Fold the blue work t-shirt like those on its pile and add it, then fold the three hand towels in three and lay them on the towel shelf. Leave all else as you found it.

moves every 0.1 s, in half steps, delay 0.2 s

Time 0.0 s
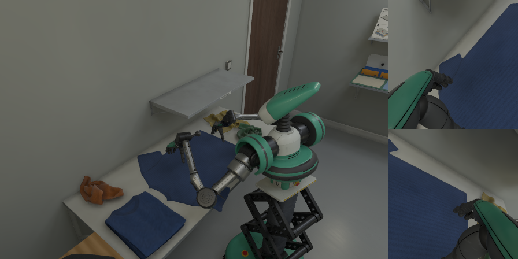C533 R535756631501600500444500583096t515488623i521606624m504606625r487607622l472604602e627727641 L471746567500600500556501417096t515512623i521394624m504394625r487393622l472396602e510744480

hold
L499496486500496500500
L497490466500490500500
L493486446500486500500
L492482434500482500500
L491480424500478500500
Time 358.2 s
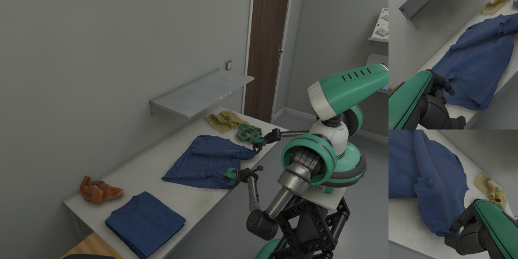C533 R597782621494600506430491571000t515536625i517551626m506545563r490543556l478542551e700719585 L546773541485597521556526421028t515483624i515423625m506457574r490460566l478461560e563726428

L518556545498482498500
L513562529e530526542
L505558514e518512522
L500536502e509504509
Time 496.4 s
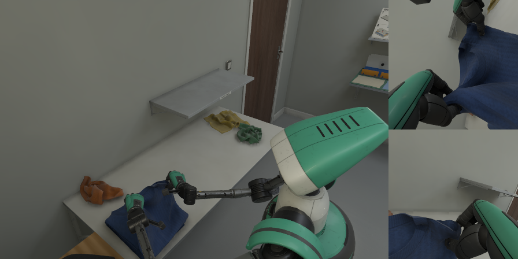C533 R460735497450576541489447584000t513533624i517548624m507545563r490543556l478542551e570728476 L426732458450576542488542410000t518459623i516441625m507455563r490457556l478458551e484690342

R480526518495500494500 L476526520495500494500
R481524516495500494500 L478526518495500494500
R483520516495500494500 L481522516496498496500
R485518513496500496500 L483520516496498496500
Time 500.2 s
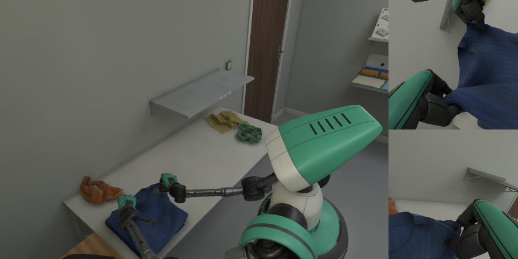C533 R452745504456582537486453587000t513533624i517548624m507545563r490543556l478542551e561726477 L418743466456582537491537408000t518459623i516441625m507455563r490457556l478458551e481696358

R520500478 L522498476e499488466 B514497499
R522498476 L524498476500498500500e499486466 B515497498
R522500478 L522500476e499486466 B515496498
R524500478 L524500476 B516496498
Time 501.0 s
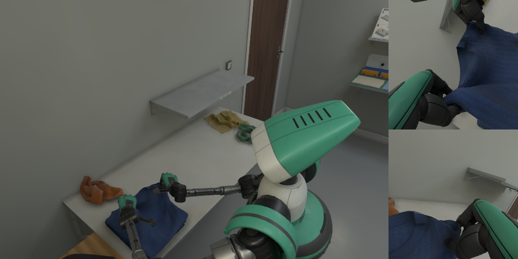C533 R452746504456582537486453587000t513533624i517548624m507545563r490543556l478542551e560730485 L418743466456582537491537407000t518459623i516441625m507455563r490457556l478458551e470691353

R526498474 L528498471 B517496498
R526500476 L528498473 B517496498
R526500476 L528498475 B517496498
R524500474 L526500476500498500500 B517496499
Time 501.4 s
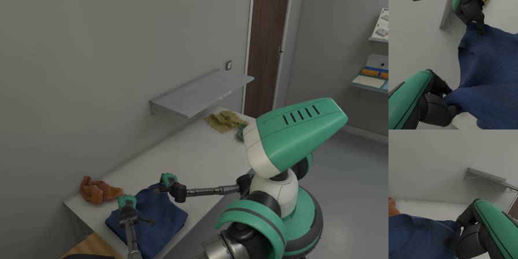C533 R452745504456582537485453587000t513533624i517548624m507545563r490543556l478542551e559733488 L418743466456582537491537408000t518459623i516441625m507455563r490457556l478458551e466690351

R524500476e514506501 L526500476 B517497499
R522498476 L524500474 B516497498
R522498476500498500500 L522498476 B515497498
R522498476 L522498478 B515497498
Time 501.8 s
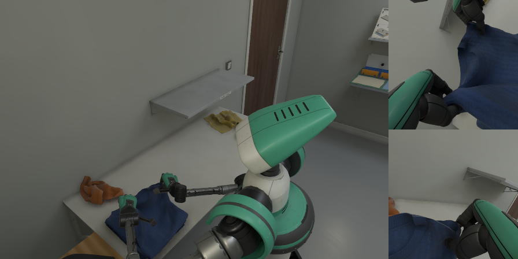C533 R452746504456582537486453587000t513533624i517548624m507545563r490543556l478542551e557734492 L418743466456582537491537407000t518459623i516441625m507455563r490457556l478458551e463693349

R522498480 L524498478 B514497499
R518500480 L522500478 B513497499
R517500482 L518500480 B512497499
R517500482 L517498482 B511497498
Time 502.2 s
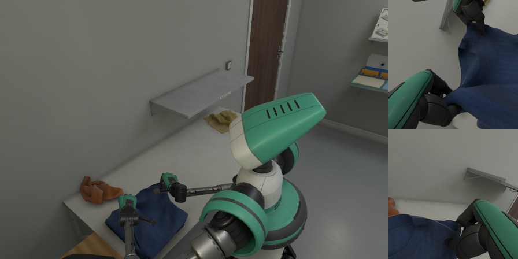C533 R452745504456582537485453587000t513533624i517548624m507545563r490543556l478542551e556736496 L418743466456582537491537408000t518459623i516441625m507455563r490457556l478458551e461693348

R517500484 L517500484 B510498499
R515498487 L515500487 B509498499
R511498487 L513498487500498500500 B508498499
R509500489 L509498489 B507498499
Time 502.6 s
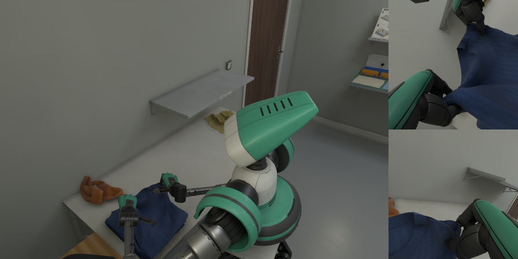C533 R452746504456582537486453587000t513533624i517548624m507545563r490543556l478542551e555737498 L418743466456582537491537408000t518459623i516441625m507455563r490457556l478458551e459693347

R509500491 L509500491 B506499500
R507500493 L508498495 B504499500
R504498496 L506498495 B503500499
R504498498
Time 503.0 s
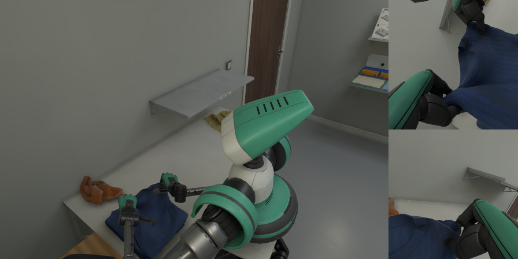C533 R452746504456582537486453587000t513533624i517548624m507545563r490543556l478542551e554737499 L418743466456582537491537407000t518459623i516441625m507455563r490457556l478458551e459693347

hold
hold
hold
hold
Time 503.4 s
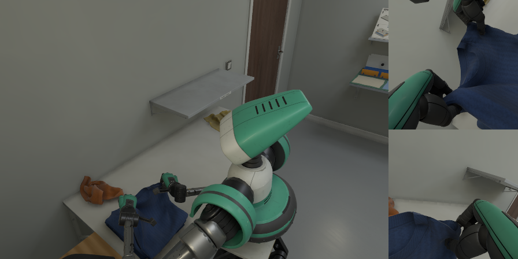C533 R452746504456582537486453587000t513533624i517548624m507545563r490543556l478542551e553737499 L418743466456582537491537408000t518459623i516441625m507455563r490457556l478458551e458693347

hold
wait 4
R496506504498500498500 L496504504
R491512507 L491512509498500498500
R485516511498500496500 L485518511496500496500
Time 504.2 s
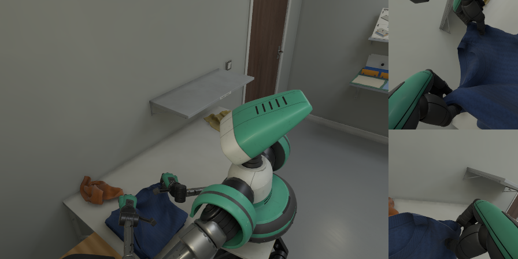C533 R452746504456582537486453587000t513533624i517548624m507545563r490543556l478542551e553737499 L418743466456582537491537408000t518459623i516441625m507455563r490457556l478458551e458693347

R481518514496500496500 L481520514495500494500
R479522516495500494500 L479524516495500494500
R480524518495500494500 L476526518495500494500
R478526518495498494500 L476528520495500494500
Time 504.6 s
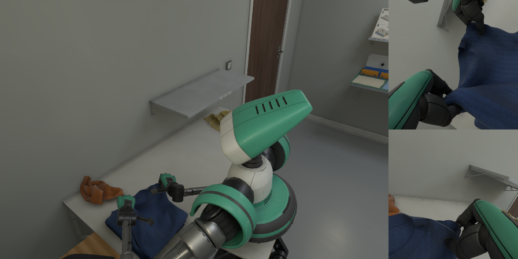C533 R450749506458584535485455588000t513533624i517548624m507545563r490543556l478542551e552737499 L415746468458584535492535407000t518459623i516441625m507455563r490457556l478458551e456693351

R476528520493498495500 L474528520495500494500
R474530522493500493500 L474532520493500493500
R474530522493500493500 L472532523493500493500
R474530522493500493500 L470532523493500493500
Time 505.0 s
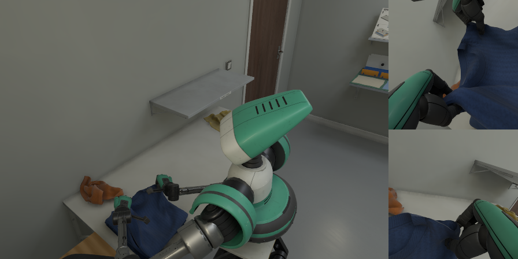C533 R445755510462587532483459590000t513533624i517548624m507545563r490543556l478542551e549736499 L410753472462587532493532406000t518459623i516441625m507455563r490457556l478458551e452693358

R474532520493500493500 L470532523493498495500
R474530520495500494500 L472532521495498494500
R474528520495498494500 L474530520495500494500
R476526520495498494500 L474528518495500494500
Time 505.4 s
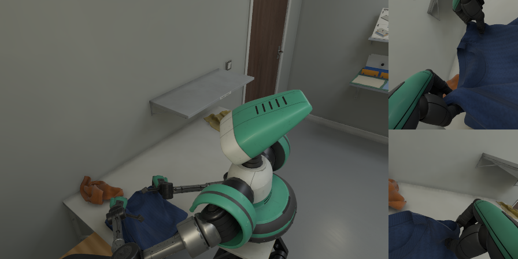C533 R439761515467590528481465591000t513533624i517548624m507545563r490543556l478542551e544734498 L404760477467590528495528404000t518459623i516441625m507455563r490457556l478458551e449694368

R478524518493500495500 L478528520495500494500
R479522516495500494500 L480526518495500494500
R483520516495500494500 L481522516496500496500
R485518513 L483516514496500496500
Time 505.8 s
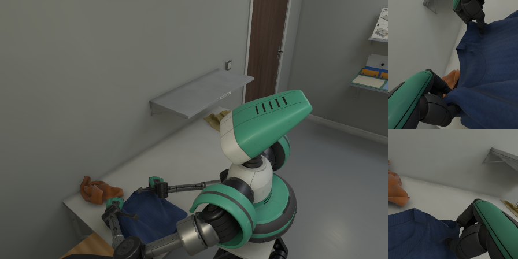C533 R434767519471592525479469593000t513533624i517548624m507545563r490543556l478542551e539732498 L399766481471592525496525403000t518459623i516441625m507455563r490457556l478458551e449698377

R489514509498500498500 L487514509
R494508505 L492508505
R498500502
hold
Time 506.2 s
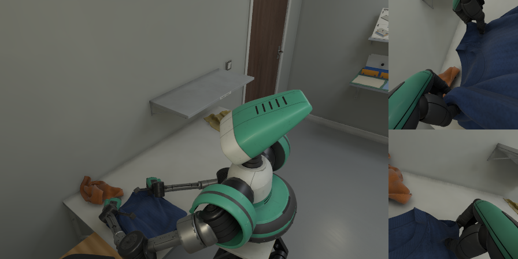C533 R431771521473594523478471593000t513533624i517548624m507545563r490543556l478542551e535730498 L396770484474594523497522403000t518459623i516441625m507455563r490457556l478458551e450702385

hold
hold
hold
hold
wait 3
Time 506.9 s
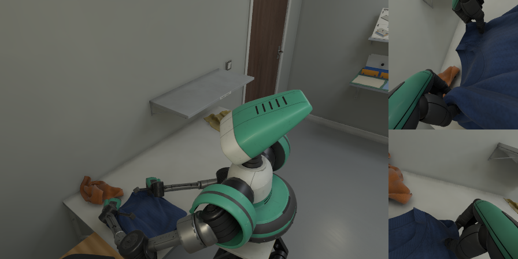C533 R431772522473594522478471593000t513533624i517548624m507545563r490543556l478542551e535730498 L396771484474594522497522403000t518459623i516441625m507455563r490457556l478458551e450702385

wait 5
L500500502
hold
hold
hold
hold
R498502500498502500500 L498502500498502500500
R496506502498504500500 L496506500498504500500
R494508503498506502500 L492508503498506502500
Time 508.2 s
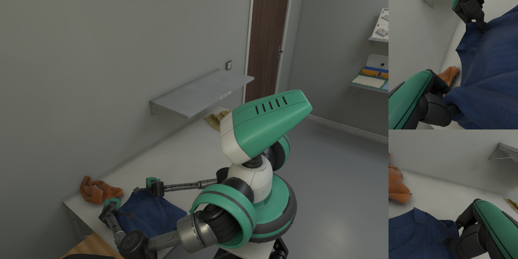C533 R431772522473594522478472593000t513533624i517548624m507545563r490543556l478542551e535730498 L396771484474594522497522403000t518459623i516441625m507455563r490457556l478458551e450702385

R492508503498506502500e486490499 L492512503498508502500
R492510503498508502500e482488502 L492512505496510502500
R492510503498510502500e480486502 L490512505496512502500
R492512503496510502500e480488500 L490514505496512504500
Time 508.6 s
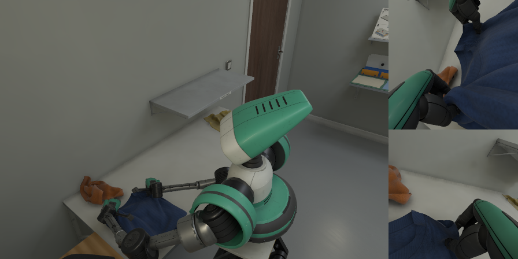C533 R429774522473594522483473595000t513533624i517548624m507545563r490543556l478542551e532728497 L394773485474594522491520402000t518459623i516441625m507455563r490457556l478458551e451704390

R492512505496508502500e480486500 L492514503496512504500
R492512503498508502500e480486500 L492512503496510502500
R492508503498508502500e480484500 L492512503498508502500
R494508503498508500500e482488500 L492510505498508502500
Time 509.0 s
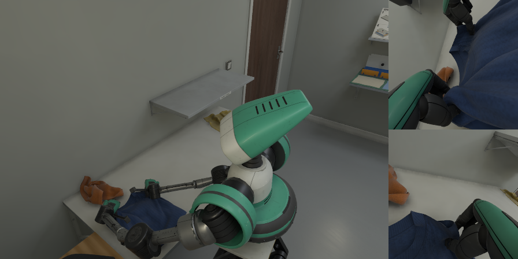C533 R428776523473594522489475596000t513533624i517548624m507545563r490543556l478542551e529726497 L392776485474594522483518403000t519459623i516441625m507455563r490457556l478458551e453705395

R494506505498506500500e486488501 L494508503498506502500
hold
hold
hold
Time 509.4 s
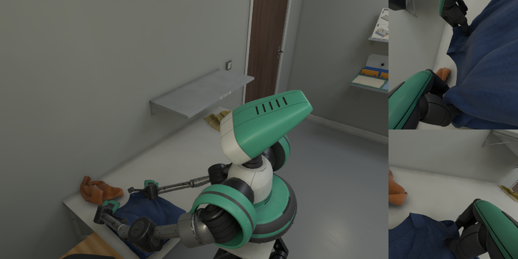C533 R427778523474594522494476597000t513533624i517548624m507545563r490543556l478542551e525723497 L391778486474594522478516404000t519459623i516441625m507455563r490457556l478458551e454705402

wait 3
Rt505528489i506473484 L500502500500502500500i505526488
R498500502t504518494i503485492m500500502r500499502l500499501e499494506 Lt498487495i503516493m500500502r500501502l500500501
R498500504t502499499i499509500m500499507r500499504l501498505e497492510 L498500498t497508500i501497499m500501504r500501504l501502503
R499500506t502485501i498527501m500500508r500497507l500499506e497494512 Lt496522501i499484500m499501509r500503507l501502507
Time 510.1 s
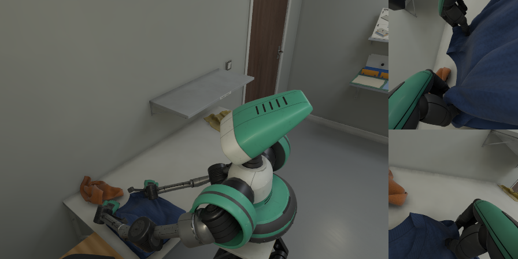C533 R427777523474594522494476597000t513533624i517548624m507545563r490543556l478542551e525723498 L391777486474594522477516404000t519459623i516441625m507455563r490457556l478458551e454705402

Rt502482501i498529500r500498508l501499507e499498508 L500500496t496525501i499482500m499501506r500502507
R498498504t502481501m499501503r500499505 L500498496t498520501i499484501r500501505
Rt501485500i499508500m499500502r500500502l501499503 Lt500508500i500494500m500500502l500500502
R500498502t501488500i500501500m500499503r500500501 L500496496t500501500i500499500m500500504r500500502
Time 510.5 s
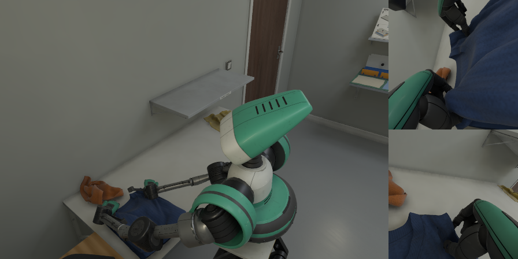C533 R426777524474594522494476597017t515525624i515570625m507544571r490540563l478540557e524722499 L391778485474594522477516404019t515476624i515428625m506457570r490460563l479461557e454705402

R500500502i500498500r500500501 L500498496i500501500
R500500504 L497498494i500501500
R500500504
R500500504t500497500 L500498496
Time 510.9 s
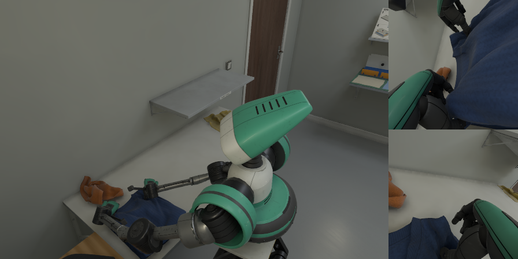C533 R426777525474594522494476597033t516513624i515577625m506544574r490540566l479539560e524722500 L391777484474594522477516404029t515484624i515422625m506457574r490460566l479461559e453705400

Rt499499500
R500500502t499500501 L500498498
Rt499501501
Rt499502501
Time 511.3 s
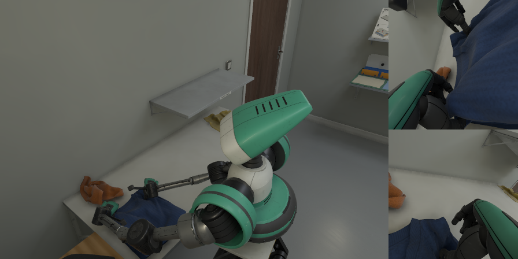C533 R426777526474594522494476597034t516512624i515577625m506544574r490540566l479539560e524722500 L391777484474594522477516404029t515484624i515423625m506457575r490460566l479461559e453705399

Rt499503500 L500500500
Rt499503500
Rt499504500
hold
Rt499503500
Rt500503500
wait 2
R500496502 L498498498
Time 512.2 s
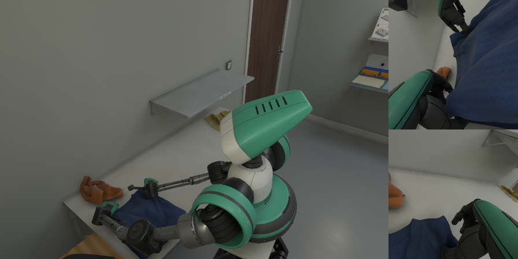C533 R426777526474594522494476597029t515517625i515577625m506544574r490540566l479539560e524722500 L391777484474594522477516404029t515484624i515423625m506457575r490460566l479461559e453705399

R500490502 L494494497
R500482500t500502499 L491490493
R500478498 L491486493
R500476498500500502500t500499500 L491484493
R500474500 L493480493
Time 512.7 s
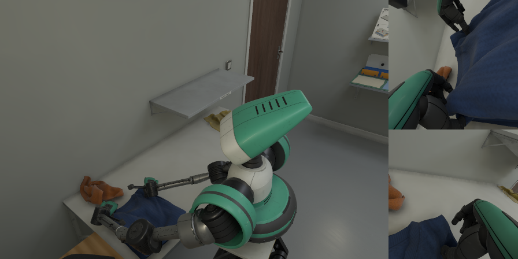C533 R426774526474594522494476597027t515518624i515577625m506544574r490540566l479539560e525722501 L389775483474594522477516404029t515484624i515423625m506457575r490460566l479461559e453704399

R502472500 L495478492
R504472498 L497476490
R506474495 L499476490
R507476493 L501474490
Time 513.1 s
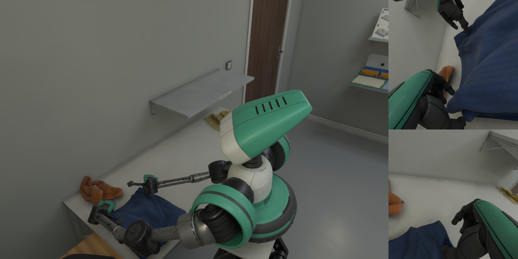C533 R426770526473594522494476597028t515517625i515577625m506544574r490540566l479539560e526722502 L388772481474594522477516404029t515484624i515423625m506457575r490460566l479461559e452703396

R507478493 L505474492e490484473
R507480493 L505474492
R507482493 L505478493
R508488495 L507484493
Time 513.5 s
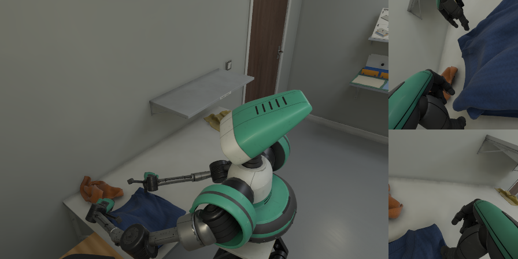C533 R428765525473594522494476597028t515517625i515577625m506544574r490540566l479539560e527723504 L388767479474594522477516404029t515484624i515423625m506457575r490460566l479461559e450701391

R504492498 L506488495
hold
hold
hold
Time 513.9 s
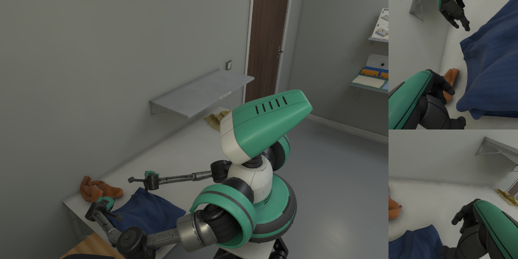C533 R429762524473594522494476597028t515517625i515577625m506544574r490540566l479539560e528723504 L389763478473594522477516404029t515484624i515423625m506457575r490460566l479461559e449699387

hold
R506492503500496498500 L502492500500494498500
R511486507500490496500 L506482499500490496500
R515480511499486494500 L510474497499486494500
R517478513499482494500 L512472497499484494500
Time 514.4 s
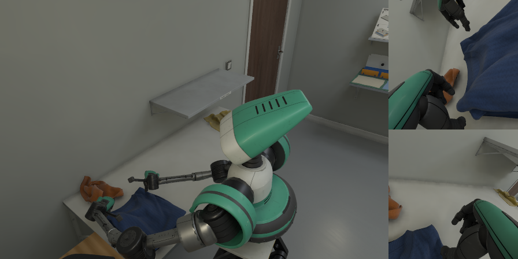C533 R429761524474594522493476597028t515517625i515577625m506544574r490540566l479539560e529723505 L390763478474594522479516404029t515484624i515423625m506457575r490460566l479461559e449698386

R521476514497480494500 L514468499499482494500
R522476516497478494500 L516466499499482492500
R524472516497476492500e534496543 L518464496499480492500
R524470516497474492500 L520462496499476492500
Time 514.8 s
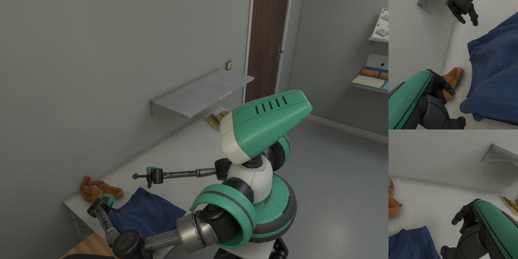C533 R433757526475595518480477595028t515517625i515577625m506544574r490540566l479539560e534725511 L392757478475595519490517402029t515484624i515423625m506457575r490460566l479461559e447695380

R525470516497472492500 L524460496499474490500
R525472516497472490500 L526460496501474488500e494460474
R527472516499472490500 L530462495499474488500
R527472514499470490500 L532462495499472488500
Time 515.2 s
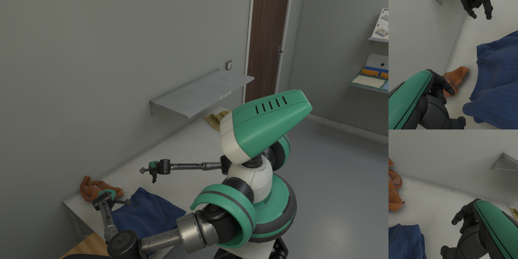C533 R438751529477597512462480590028t515517625i515577625m506544574r490540566l479539560e542724519 L396749477478597514507516402029t515484624i515423625m506457575r490460566l479461559e446688374

R527474512497468490500 L534462497499470488500
R527474512497468490500 L534464495499470490500
R527476510499468490500 L536466497499468490500
R527478508499466492500 L538466497499466490500
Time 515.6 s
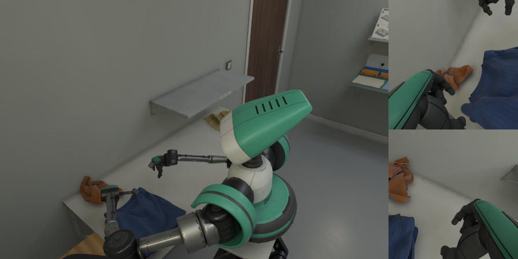C533 R444746532482598507442484580028t515517625i515577625m506544574r490540566l479539560e549721527 L402741476484598510528515405029t515484624i515423625m506457575r490460566l479461559e445681370

R527480506499466492500 L542466496497466492500
R529480505499468492500 L544468494497468492500
R528482503499468492500e533474531 L546470496499468492500
R526484504499468494500 L548474496499468492500
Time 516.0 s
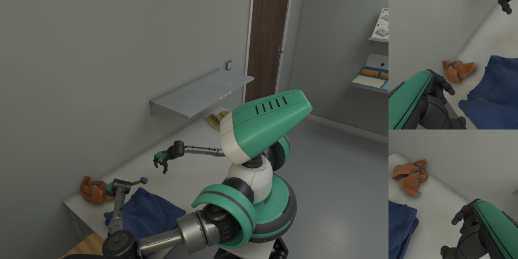C533 R450741533487599503424488563028t515517625i515577625m506544574r490540566l479539560e557718533 L411734474488599506550512414029t515484624i515423625m506457575r490460566l479461559e445679368

R526484502499470494500 L550474496497468492500
R526484500499470494500 L548474496497470492500
R524488500499472492500 L548478496497472494500e495490514
R522490498499472494500 L548480498497474494500e494488521
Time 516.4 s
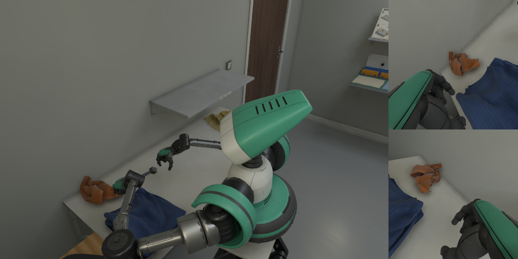C533 R456738534491600501411492545028t515517625i515577625m506544574r490540566l479539560e563713539 L421729473492600503569508428029t515484624i515423625m506457575r490460566l479461559e445678368

R520490498499474494500 L546482498497474494500
R520492498499476494500 L544486496497476494500
R518492496500480496500 L540486496499480494500
R516494495500482496500 L536490497497482494500
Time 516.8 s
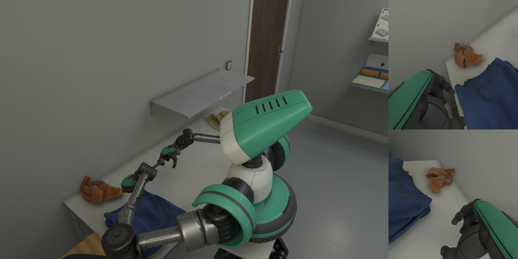C533 R461736533496600500403496526028t515517625i515577625m506544574r490540566l479539560e568709542 L430724472495600501582504443029t515484624i515423625m506457575r490460566l479461559e444677372

R514496497500484496500 L532492497498484496500
R512496497500486496500 L526492498498486496500
R506498497500492498500 L516494499500492498500
hold
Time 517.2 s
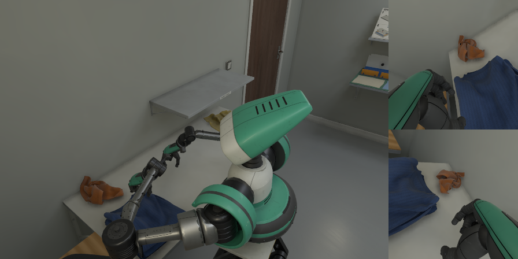C533 R464734533499600500401499512028t515517625i515577625m506544574r490540566l479539560e570707544 L438722472499600500589501455029t515484624i515423625m506457575r490460566l479461559e443677376

hold
hold
hold
R488500495t500503500i500498501 L486502505500506500500t500498500i500502500
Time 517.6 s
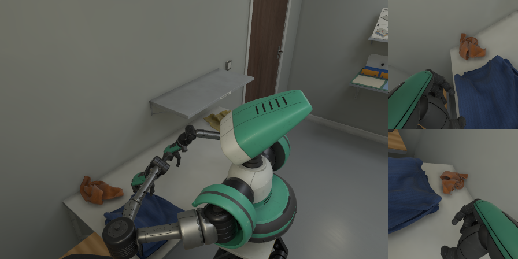C533 R465734532500600500400500509028t515517625i515577625m506544574r490540566l479539560e571706544 L440721471500600500591500458029t515484624i515423625m506457575r490460566l479461559e443677377

R473500488500500502500t500506500i500496501 L471506511502510502500t500495500i500505500
R460502483500500504500i500495500 L459508514504514502500
R456504480500500504500t500505500i500493500 L453512514504518504500t500496500i500504500
R452506478501500506500t500504500i500493500 L447514517504522504500t500497500i500504500e503502486
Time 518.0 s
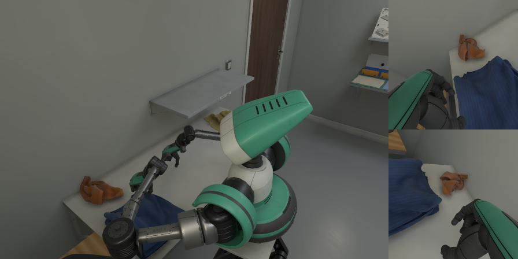C533 R462734531499600500400499509025t515519625i515575626m506544574r490540566l479539560e568707543 L438722473499600500589501455026t515482624i515425625m506457575r490460566l479461559e443677376

R448508479501500506500t500504500i500494500 L445518517504524504500t500497500i500504500e501498490
R446510479501500506500t500505500i500493500 L443522519506524503500t500497500i500504500
R446516477501500508500t500505500i500493500 L441528519507526505500t500496500i500504500
R444516477501500508500t500505500i501493500 L439530519507528505500i500504500
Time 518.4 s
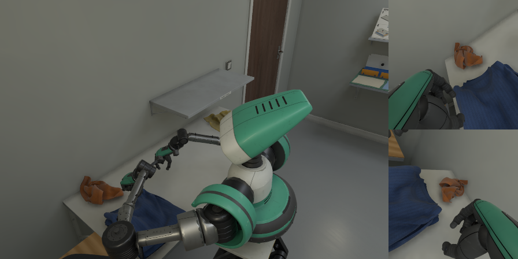C533 R452735527496600500400496509016t515525625i515567626m506544574r490540566l479539560e559710540 L427725476498600503581504442019t515477624i515430625m506457575r490460566l479461559e444677374

R444522479501500508500t500505500i501493500 L441536519507530505500t500496500i500504500
R446526481503500508500t500505500i501494500 L445542519508532505500t500496500i500505500
R450528482503500508500t500505500 L447546519508532505500t500496500i500505500
R454530484501500508500t500505500 L451548518508532505500t500496500i500505500
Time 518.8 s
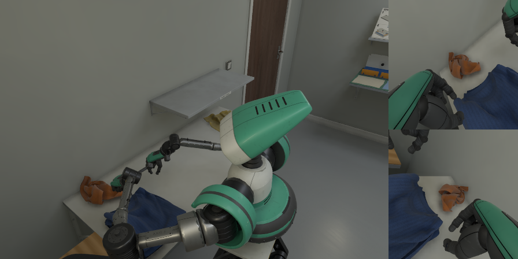C533 R440739522491600500401491508006t515531625i516559626m506544574r490540566l479539560e550713535 L414731481495600507568509427013t515474624i516434625m506457575r490460566l479461559e444680374

R459532488501500510500t500503499i500497499 L455550518507532505500t500496500i500505500
R463536493501500510500t500503500i500500499 L461554517507532505500i500505500
R468538497501500508500i500501500 L467554517508532505500t499496500i500505500
R474538500501500508500 L473554514508530505500t499496500
